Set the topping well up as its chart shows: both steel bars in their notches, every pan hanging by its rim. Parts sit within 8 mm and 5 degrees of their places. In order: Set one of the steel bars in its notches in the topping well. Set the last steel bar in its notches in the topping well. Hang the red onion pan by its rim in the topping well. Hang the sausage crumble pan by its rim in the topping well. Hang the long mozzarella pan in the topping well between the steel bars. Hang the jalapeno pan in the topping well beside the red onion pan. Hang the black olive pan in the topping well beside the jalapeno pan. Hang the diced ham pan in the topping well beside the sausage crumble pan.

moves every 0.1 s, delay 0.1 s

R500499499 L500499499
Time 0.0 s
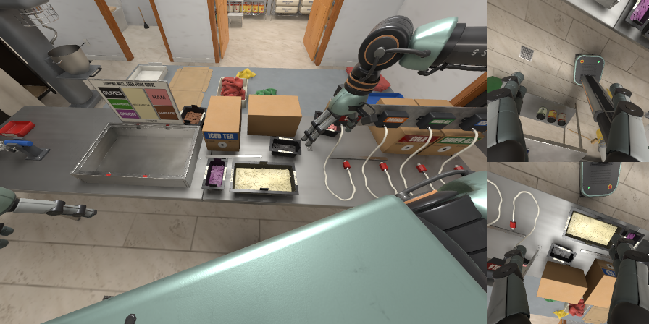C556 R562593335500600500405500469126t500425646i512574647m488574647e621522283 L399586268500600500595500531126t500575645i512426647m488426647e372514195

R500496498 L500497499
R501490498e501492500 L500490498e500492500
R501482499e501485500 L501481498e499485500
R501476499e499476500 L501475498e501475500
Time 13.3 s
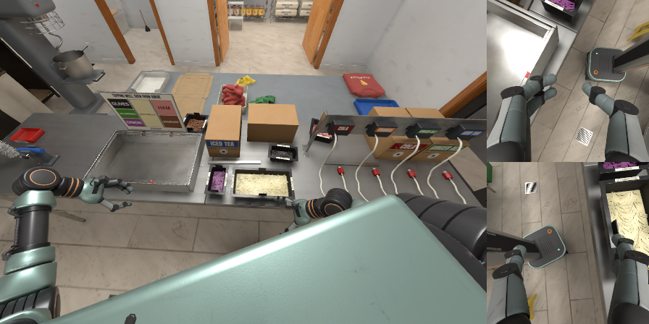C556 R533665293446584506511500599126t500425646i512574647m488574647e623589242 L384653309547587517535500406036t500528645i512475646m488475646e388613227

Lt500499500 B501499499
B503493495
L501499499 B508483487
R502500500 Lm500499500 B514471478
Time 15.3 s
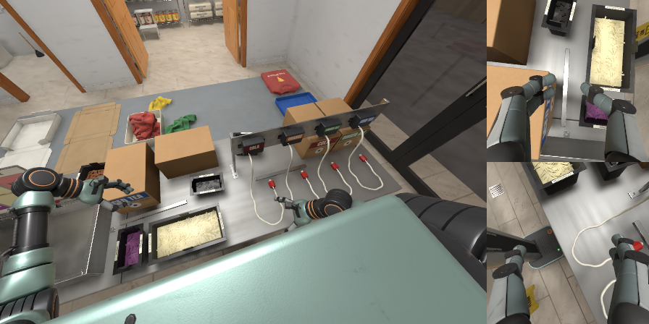C556 R533665293446584506511500599126t500425646i512574647m488574647e623589242 L385653309547587518535500406038t500528645i512474647m488473647e389613227

hold
hold
hold
hold
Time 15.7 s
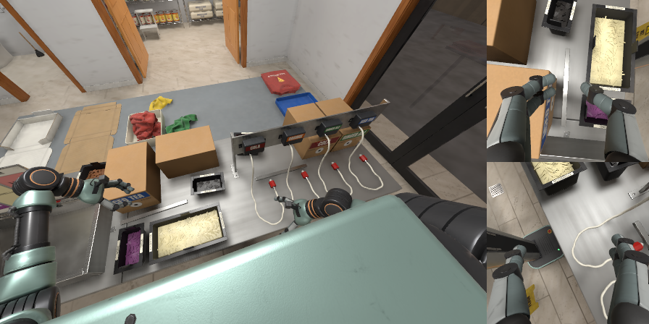C556 R533665292446584506511500599126t500425646i512574647m488574647e622589241 L384653309547587517535500406038t500528645i512474647m488473647e388613226

hold
hold
R500501506500499499500t500505500i500495500m500495500 L508504504499500503500
R501504516500497497500t500512500i500488500m500488500 L518509510497501507500
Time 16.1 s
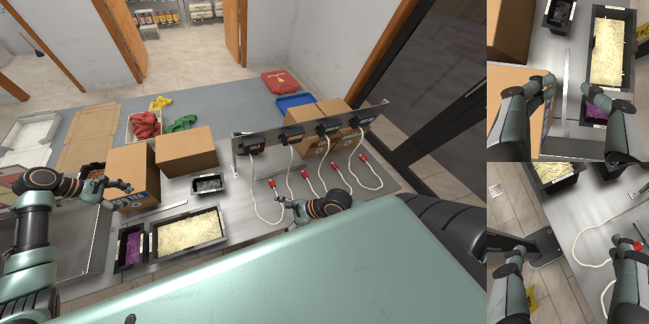C556 R533665294447584506511500599126t500426646i512573647m488573647e622590242 L386653310545588517535500406038t500528645i512474647m488473647e390614228

R502508529500495495500 L528514517496502512500
R502511539500493493500t500510499i500489499m500489499 L534518521495502515500
R501512544500491492500t500507500i500489500m500489500 L537520521495502516500
R500511545500491492500t500506500i500489500m500489500 L534521519495502515500
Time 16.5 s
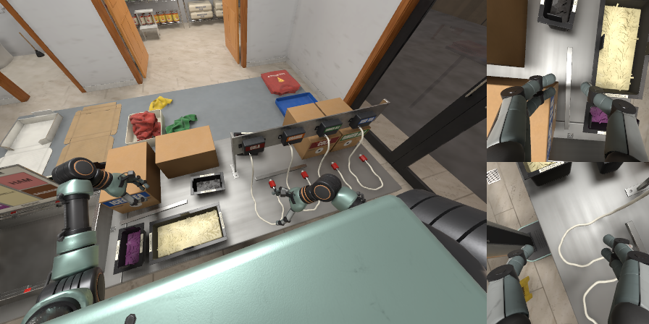C556 R533670308454589501501500600101t500440646i512558647m488558647e608610245 L398661318528595510533500405038t500528645i512474647m488473647e408623239

R499511546500491491500t500506500i500488500m500488500 L528525515495501515500
R499512545500491491500t500506500i500489500m500489500 L520529510495500514500
R499512545501491491500t500507500i500488500m500488500 L509538503496499512500
R500511542502492492500t500508500i500488500m500488500 L498543497497498510500
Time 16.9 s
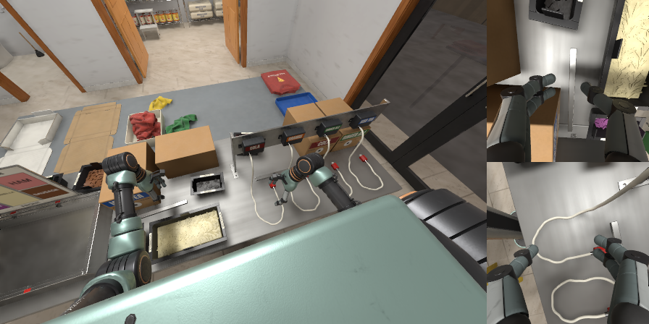C556 R533676328465594495487500599081t500447646i512544647m488544647e587625259 L407674323509600503532500405038t500528645i512474647m488473647e426626246

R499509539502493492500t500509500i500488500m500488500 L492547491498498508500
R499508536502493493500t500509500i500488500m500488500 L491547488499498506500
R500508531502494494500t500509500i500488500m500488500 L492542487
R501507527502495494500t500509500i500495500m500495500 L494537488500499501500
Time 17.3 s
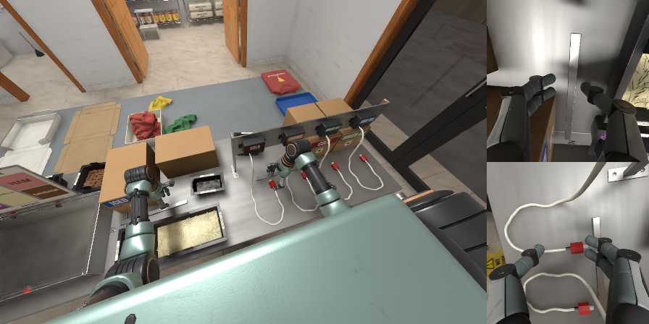C556 R534680344475597494477500597056t500457646i512531647m488531647e573628272 L404694319500600500534500406038t500528645i512474647m488473647e429627243

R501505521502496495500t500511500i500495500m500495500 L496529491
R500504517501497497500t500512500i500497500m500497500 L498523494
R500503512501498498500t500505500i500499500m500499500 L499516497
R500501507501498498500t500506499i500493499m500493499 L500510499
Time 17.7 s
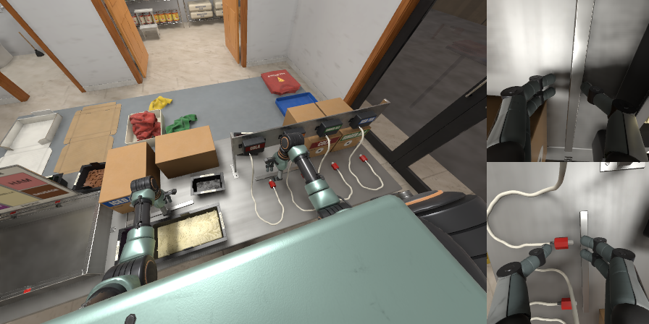C556 R534682353481598494472500596040t500469646i512526647m488526647e567627279 L402705317500600500535500406037t500529645i512474646m488474646e428627243

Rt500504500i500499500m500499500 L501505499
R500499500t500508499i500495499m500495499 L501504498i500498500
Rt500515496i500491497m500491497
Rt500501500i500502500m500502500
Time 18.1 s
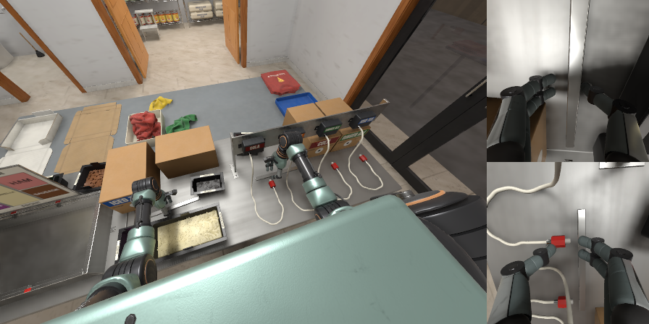C556 R534682354482598494471500596027t500477645i512521646m488521646e566627281 L402706317500600501535501406037t500528645i512474646m488473646e427627244

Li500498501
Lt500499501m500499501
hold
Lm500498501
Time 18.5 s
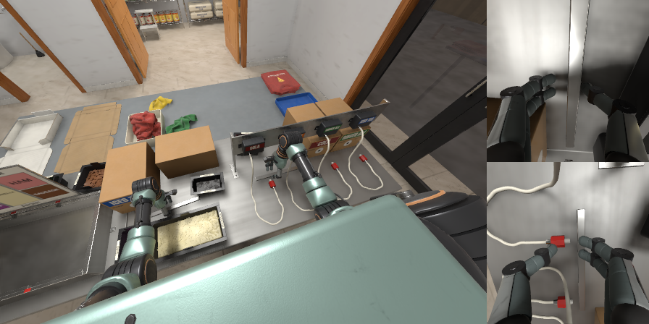C556 R533682354482598494471500596034t500474645i512525646m488525646e566627281 L402705317500600500535500406037t500528646i512474647m488473647e427627244

Li500498501
Li500498501
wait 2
L501501497i500497501
L501499495
R499498499 L501499493500499500500
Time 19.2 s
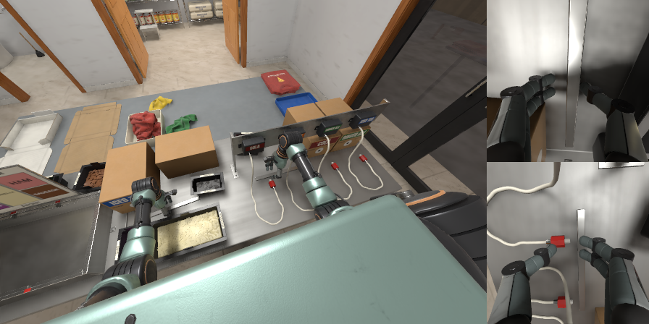C556 R534682354482598494471500596034t500474645i512525646m488525646e566627280 L402705316500600500535500406038t500527646i512472647m488472647e428627243

L501500492i500499500
L501501493t500501500m500501500
L501503495
Li500502500
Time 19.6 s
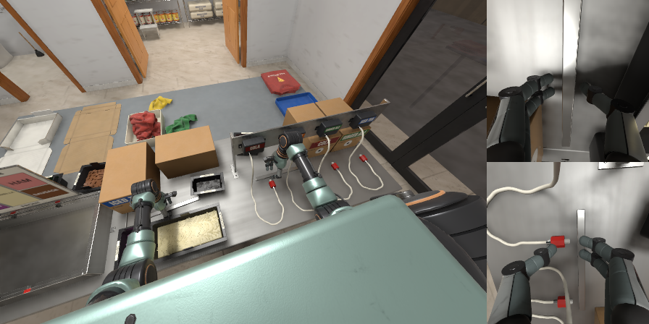C556 R534682353482598494471500596034t500474645i512525646m488525646e566627280 L402705315500600501536501407039t500527646i512470647m488472647e428628241

hold
Li500503499m500501499
Lt500502500i500503499m500501499
Lt500496500i500506500m500505500
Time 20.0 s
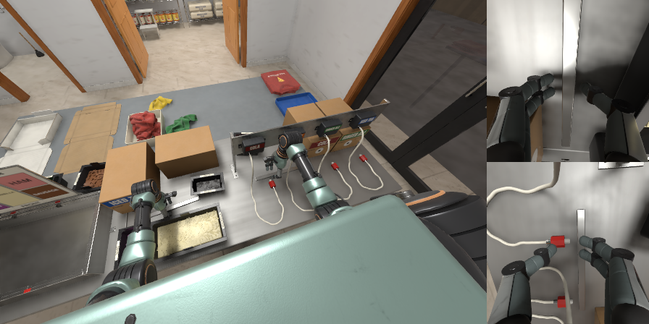C556 R533682353482598494471500596034t500474645i512525646m488525646e566627280 L402705314500600501536501407037t500527645i512472646m488473646e428628241

Lt500489500i500512500m500512500
hold
Lt500489500i500512500m500512500
Lt500492497i500507498m500506498
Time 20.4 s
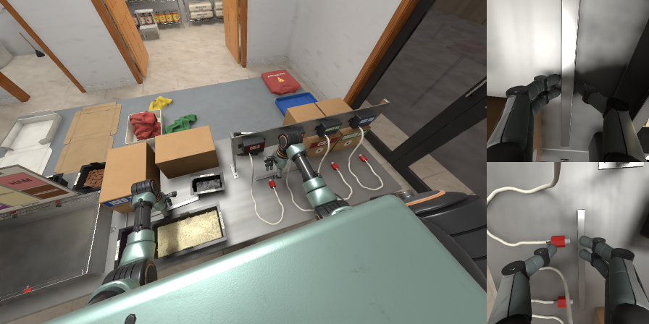C556 R533682354482598494471500596034t500474645i512525646m488525646e566627280 L402705314500600500536500407018t500518645i512482647m488483647e428628241

Lt500484493i500512495m500512495
Lt500477488i500516492m500517492
Lm500516493
Li500516493m500517493
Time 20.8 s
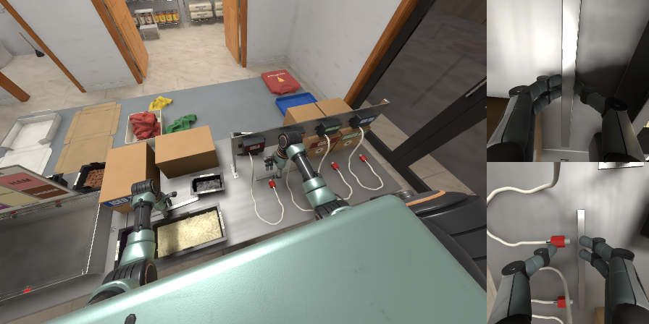C556 R533682353482598494471500596034t500474645i512525646m488525646e566627280 L402706314500600500536500407014t500516644i512484645m488485646e428628241

Li500516494
hold
L500500499
R500500500 L500494498
R501501501501500499500 L501487498500503500500
R502501502502500498500 L502480497500508500500
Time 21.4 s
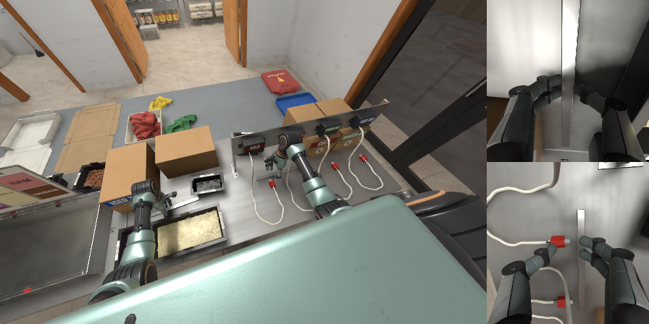C556 R534682354482598494471500596034t500474645i512525646m488525646e566627280 L403704314500600500535500406014t500516644i512484646m488485646e429628240

R503502502502500497500 L504476494500511500500
R504503504502500497500 L505464492500506500500
R504504505502500496500 L506455491500497500500
R505506507503500495500 L504454487500489500500
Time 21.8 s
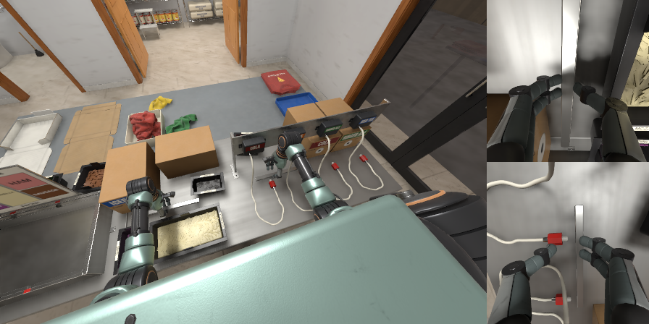C556 R535684356486599497471499596034t500474645i512525646m488525646e565627281 L404692312500600500526500403014t500516644i512484646m488485646e430630235

R506508508504500494500 L501463481500484499500
R507510510504500493500 L497470477500481499500
R507511510504500493500 L495477474499481500500
R508513510504500493500 L493481473499481500500
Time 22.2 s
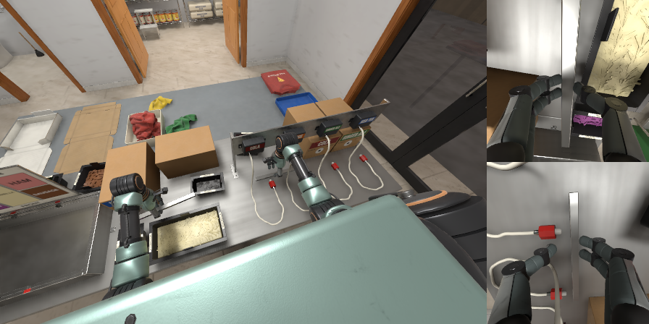C556 R538688360495600502471497596034t500474645i512525646m488525646e561627282 L404677304500600501548501412014t500516644i512484646m488485646e428631227

R509516510504500494500 L492483472500481500500
R510519509503500496500 L491485470500480500500
R509519505502500498500 L491487470499481500500
R508518503 L490488470500481500500
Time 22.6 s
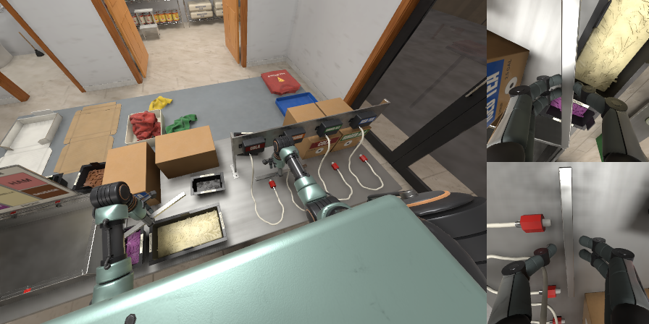C556 R542696364503600506470495595034t500474645i512525646m488525646e560626284 L401671292500600500571500430014t500516644i512484646m488485646e420630215

R507518502 L489488468500481499500
R506515501 L489489468500481499500
R504512500 L489490470500482500500
R502509500 L492492476500486500500
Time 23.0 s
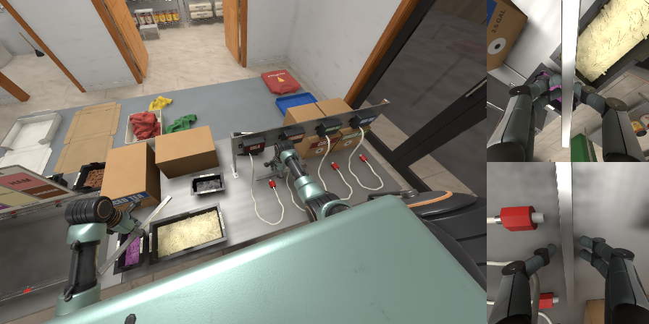C556 R545704366503600506470495595034t500474645i512525646m488525646e560626286 L396666277500600500589500455014t500516644i512484646m488485646e404622199

R501506500 L496494484500490499500
L499496492
L500498498
L501499500499500500500
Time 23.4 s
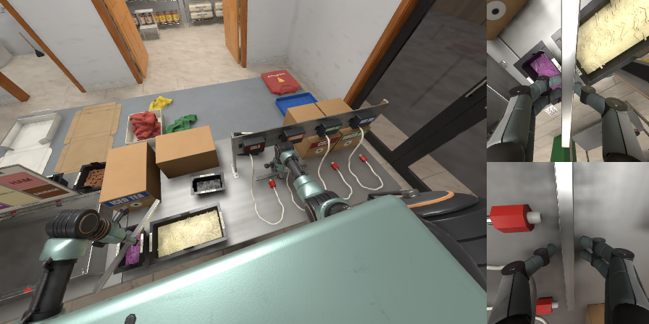C556 R545705366503600507470495595034t500474645i512525646m488525646e559625288 L395664274501600501593499463014t500516644i512484646m488485646e398617195

hold
hold
Rt500504500i500496500m500496500
Rt500512500i500489500m500489500
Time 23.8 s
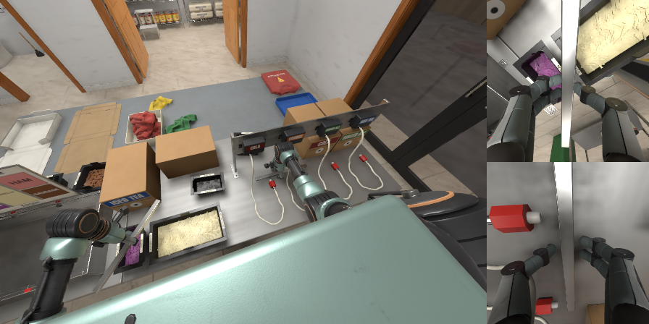C556 R545705366503600506470495595034t500474645i512525646m488525646e559625288 L394664274501600500593499463014t500516644i512484646m488485646e398617195

Ri500488500m500488500
Rt500503500i500499500m500499500
Rt500506498i500495498m500495498
Rt500514494i500489496m500489496
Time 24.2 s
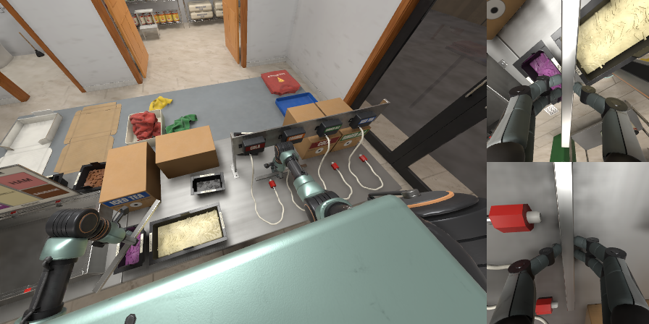C556 R545705366503600506470495595019t500482645i512518646m488517646e559625287 L394664274501600500593499463014t500516644i512484646m488485646e398617195

Rt500522490i500482493m500482493
Rt500522489i500483493m500483493
Ri500483493m500483493
hold
Rt500521490
hold
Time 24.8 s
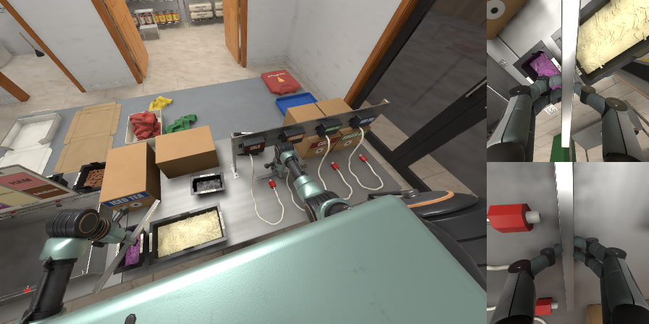C556 R545705366503600507470494595014t500484644i512515646m488515646e559625287 L394664273501600500593499463014t500516644i512484646m488485646e398617195

hold
R500493498
R498485498500498500500
R496478497500496500500
R495477496500494500500i500486494
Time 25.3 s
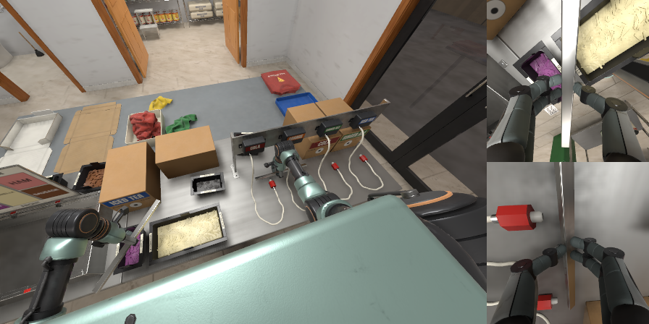C556 R544699365503600507467494594000t500498638i512504642m488504642e560626285 L394664273501600500593499463014t500516644i512484646m488485646e398617195

R497485496t500507498i500492498m500493498
Rt500487507i500509505m500509505
Rt500492505i500506503m500505503 Lt500479491i500517493
Rt500490505i500507503m500507503
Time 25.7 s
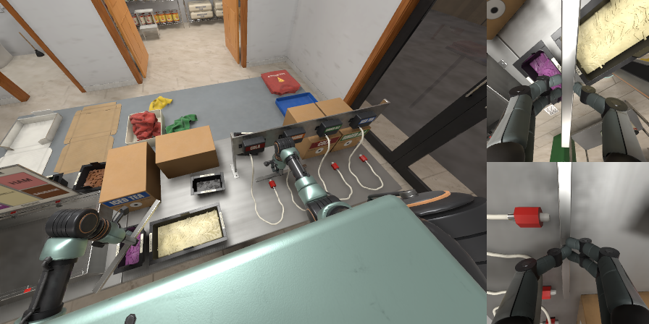C556 R543697365503600507464494593000t500491643i512508645m488508645e560626284 L394664273501600500593499463014t500516644i512484646m488485646e398617195

Rt500493503i500506502m500506502
Rt500486502i500513502m500513502
Rt500486501i500514501m500514501
hold
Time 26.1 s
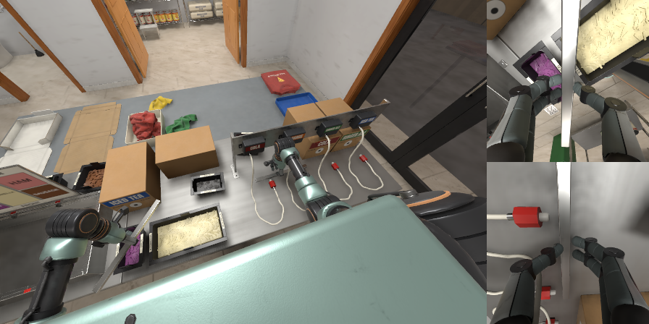C556 R543697365503600507465495593023t500479646i512519647m488519647e560626284 L394664273501600500593499463014t500516645i512484646m488485646e398617195

hold
R501499499
hold
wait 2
R502502499500501500500
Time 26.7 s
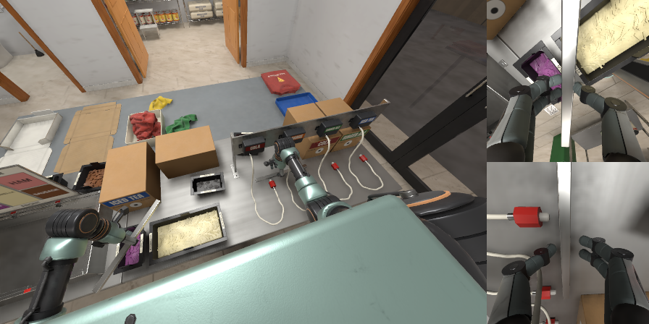C556 R543697365503600507465495593034t500474646i512525647m488525647e560626284 L394664273501600500593499463014t500516645i512484646m488485646e398617195

R504507499499502500500
R505511499499503499500
R506513499499503499500
R505512499499502500500
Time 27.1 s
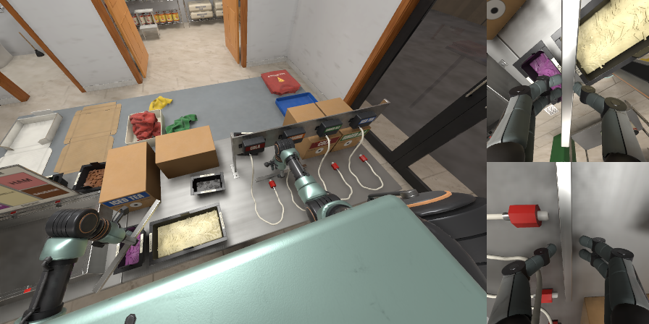C556 R545701365504600505468496595034t500474646i512525647m488525647e560626286 L394664273501600500593499463014t500516645i512484646m488485646e398617195

R505510500
R504508500500501500500
R503506500
hold
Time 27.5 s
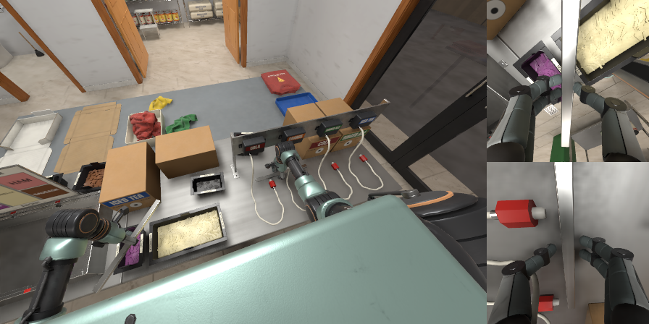C556 R546705365504600504469497595034t500474646i512525647m488525647e560625287 L394664273501600500593499463014t500516645i512484646m488485646e398617195

hold
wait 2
Rt500506500i500494500m500494500
Rt500511500m500490500
R501500499t500505500i500494500m500495500
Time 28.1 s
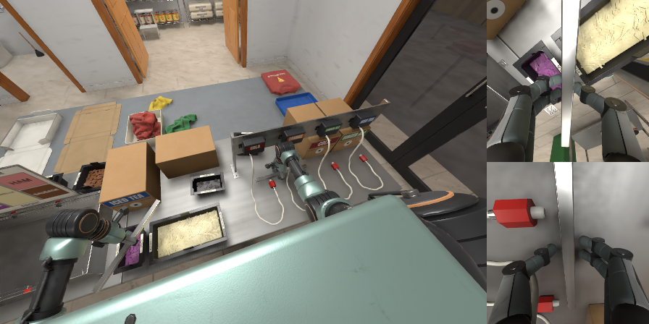C556 R546705365504600504469497595026t500478646i512522647m488521647e560625287 L394664273501600500593499463014t500516645i512484646m488485646e398617195

Rt500506500i500494500m500494500
Rt500501500i500499500m500499500
Rt500508497i500495498m500493498
Rt500515494i500490496m500489496
Rt500518492i500487495m500486494
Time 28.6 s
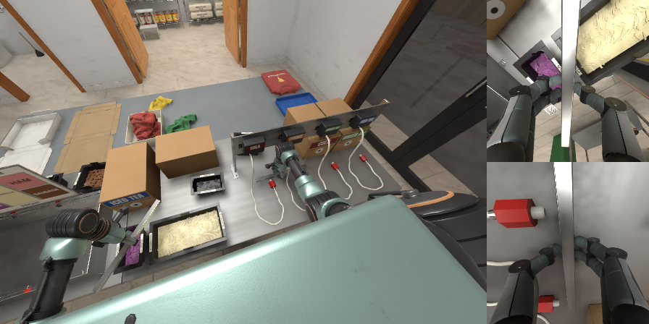C556 R547705365504600504469497595017t500483645i512517646m488517647e560625287 L394664273501600500593499463014t500516645i512484646m488485646e398617195

Rm500486494
Rt500517493i500487496m500485495
Ri500487495m500486495
hold
Rt500516493i500488495
hold
Rt500515494i500489496m500487495
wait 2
R497499497500500501500t500514494
R493499496499500502500m500488495
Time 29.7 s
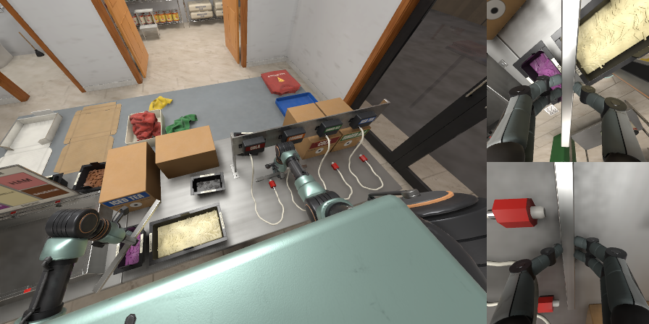C556 R546705364503600504469497595015t500484645i512516646m488516646e560625287 L394664273501600500593499463014t500516645i512484646m488485646e398617195

R489499495499500503500i500490496
R487499496499500504500
R491499497
R497499498
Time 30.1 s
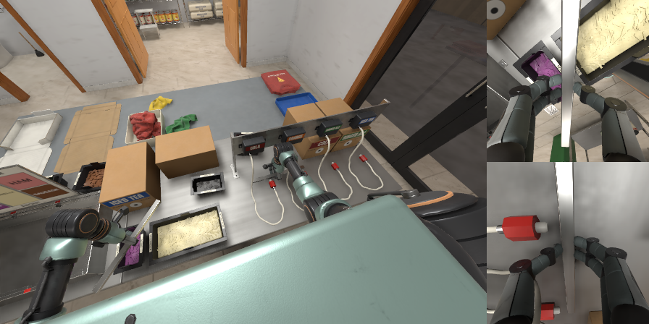C556 R541705363499600503470497595015t500484645i512516646m488516646e558626286 L394664273501600500593499463014t500516645i512484646m488485646e398617195

hold
hold
Rt500508497i500494498m500493498
Rt500499500i500499500m500499500
Rt500498500i500501500m500501500
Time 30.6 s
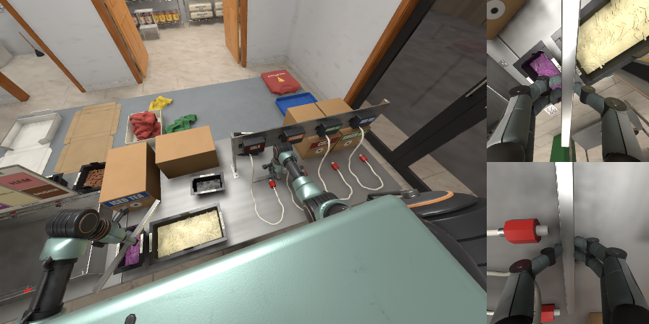C556 R541705363499600503470497595015t500484645i512517646m488516646e558626286 L394664273501600500593499463014t500516645i512484646m488485646e398617195

Rt500497500i500503500m500503500
Rt500497500i500504500m500504500
Rt500495500i500505500m500505500
hold
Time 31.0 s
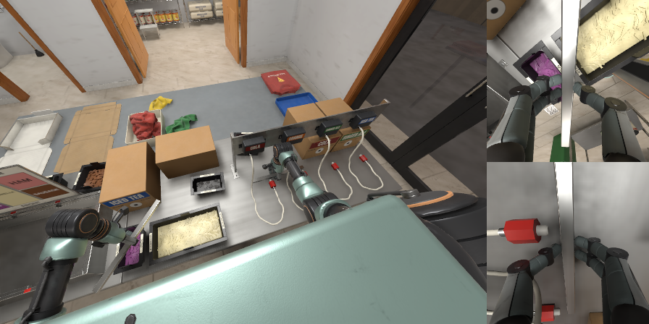C556 R541705363499600503470497595022t500480645i512520646m488519646e558626286 L394664273501600500593499463014t500516645i512484646m488485646e398617195

Rt500496500
Rt500497500
Rm500501500
Rt500499500
hold
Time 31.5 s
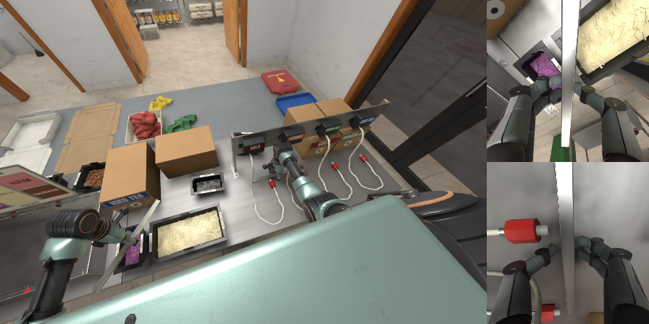C556 R541705363499600503470497595030t500476645i512523646m488523646e558626286 L394664273501600500593499463014t500516645i512484646m488485646e398617195

R502499500
R505499501
R508499501
R509500501500501501500
R508502501
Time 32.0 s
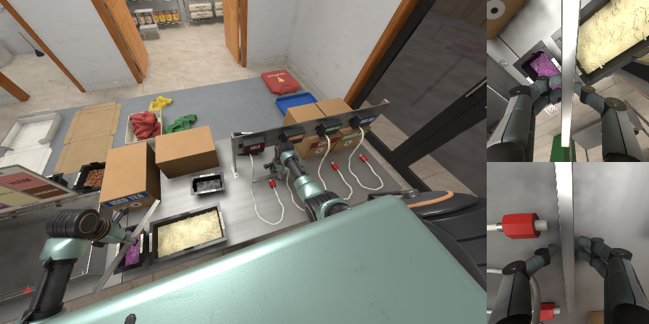C556 R544705364499600503470497595030t500476645i512523646m488523646e560625287 L394664273501600500593499463014t500516645i512484646m488485646e398617195

R505502501
R503503500t500500501
hold
hold
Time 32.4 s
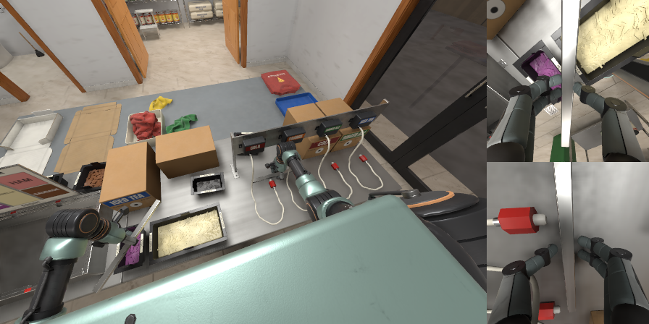C556 R545705365498600503471497596030t500476645i512523646m488523646e561625288 L394665274501600500593499463014t500516645i512484646m488485646e399617195

hold
R502503499500500500500t500503500i500496500m500496500
Rt500511500i500490500m500489500
Rt500505499i500496499m500496499
Rt500514495i500490496m500490496
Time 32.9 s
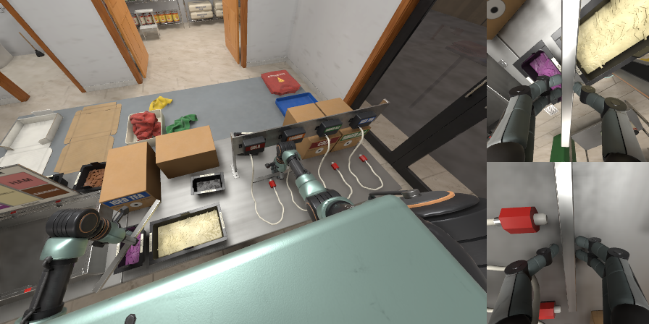C556 R545705365499600502471498596018t500482645i512517646m488517646e560625289 L394664274501600500593499463014t500516645i512484646m488485646e398618195

Rt500520491i500485494m500486494
Rt500521491i500484494m500484494
Rt500520491m500484494
Ri500484494
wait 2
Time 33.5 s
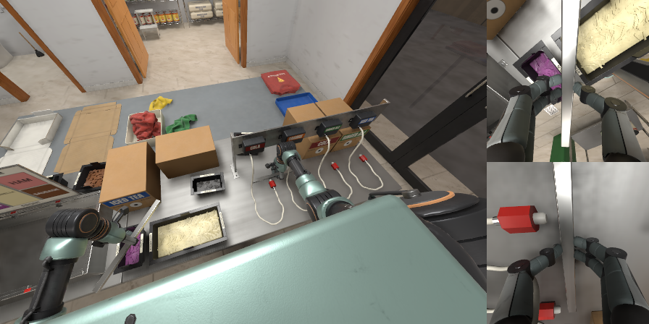C556 R545706365499600502471497596014t500484644i512515645m488515645e560625288 L394664274501600500593499463014t500516645i512484646m488485646e398617195

R501500500
R501498499
R500494499501499499500
R500490499
R500487498501499499500
R500485498502498498500
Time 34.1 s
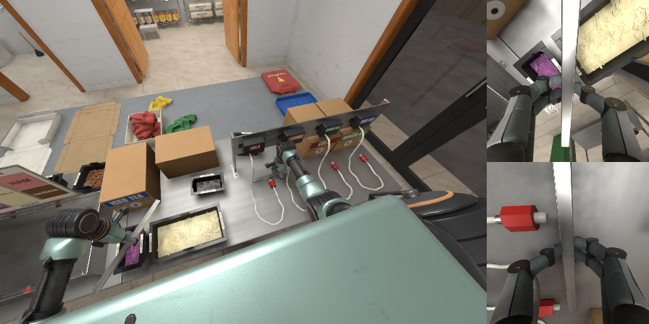C556 R545703364500600503470497595014t500484644i512515645m488515645e561626286 L394664273501600500593499463014t500516645i512484646m488485646e398617194

R499485498502497498500
R499487498501497498500
R500491499501498499500
R500496499
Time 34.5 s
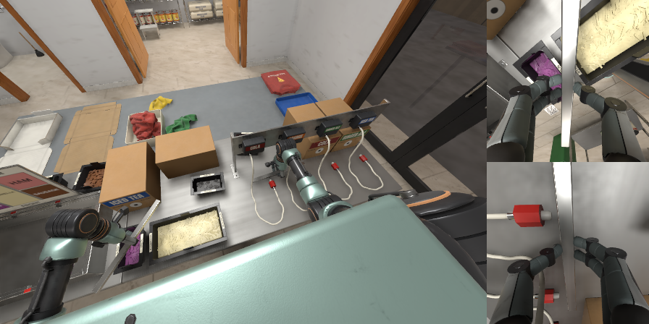C556 R545698364502600505466496594014t500484644i512515645m488515645e561626284 L394664273501600500593499463014t500516645i512484646m488485646e398617195

hold
hold
R501494499500497500500
R502488499500494500500
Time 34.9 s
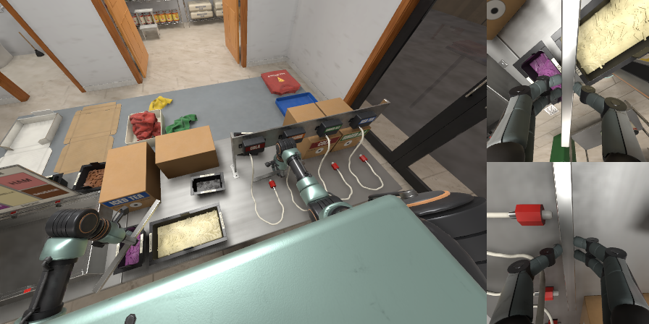C556 R545697364502600506464495593014t500484644i512515645m488515645e562626284 L394664273501600500593499463014t500516645i512484646m488485646e398617195

R502485498500490500500
R501485495501487499500
R499490492500484499500
R495495489499482500500
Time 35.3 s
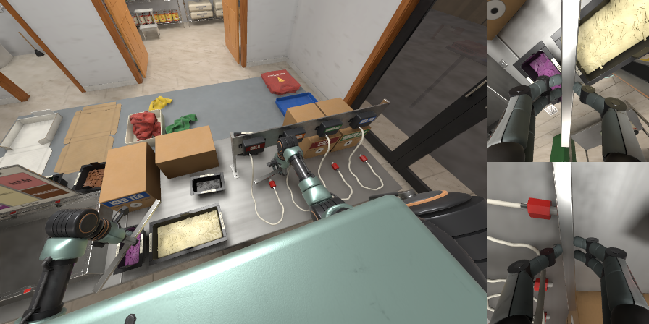C556 R544692362502600506445496583014t500484644i512515645m488515645e564627282 L394664273501600500593499463014t500516645i512484646m488485646e398617195

R492500484499481501500
R489501479499481500500
R485499471499481500500
R480497462499481500500
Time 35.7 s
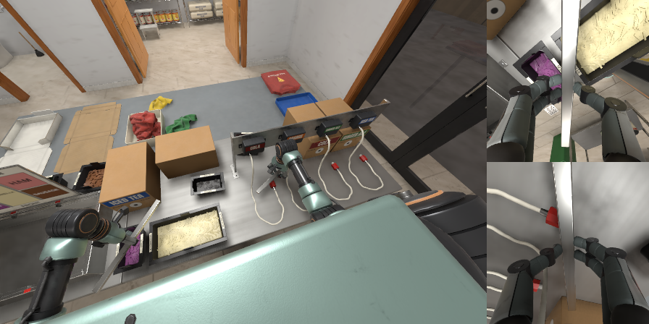C556 R540692354500600505426497567014t500484644i512515645m488515645e563629274 L394664273501600500593499463014t500516645i512484646m488485646e398617195

R478495454498484500500
R476493450498487500500
R476493450499492500500
R478496450499498500500
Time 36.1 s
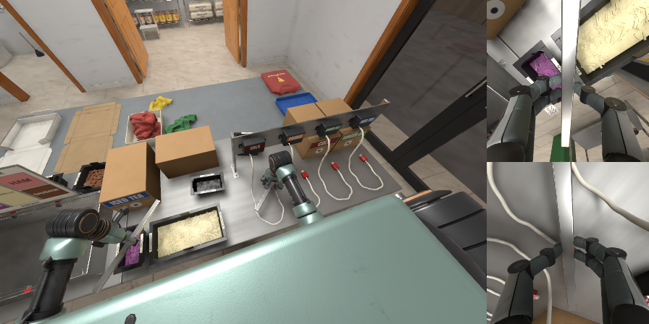C556 R528690331499600503414498551014t500484644i512515645m488515645e556633257 L394664273501600500593499463014t500516645i512484646m488485646e398617195

R485498457498507499500
R492498466498515499500
R500490473498519500500
R506481474499519500500
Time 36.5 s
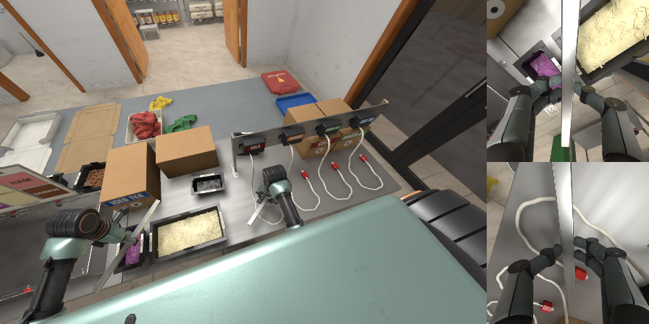C556 R526688318500600501425500566014t500484644i512515645m488515645e549632242 L394665274501600500593499463014t500516645i512484646m488485646e399618195

R510471475499519500500
R512466475499518500500
R511470480500514500500
R508478486500509500500
